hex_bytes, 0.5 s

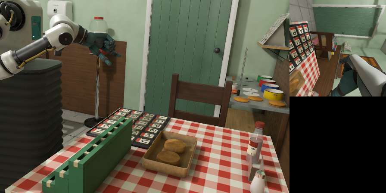R -109 153 982, 82 57 -10, 21 -14 97, 72, tips 15 -12 123, 16 105 124, 6 44 74, -10 40 66, -22 39 60. Base. Camera 498, 2 29 96, 100 -7 0

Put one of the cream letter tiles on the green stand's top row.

8BA6C58FD9AA8F57AA40B800800800800800800800800800800800800800800800800800800
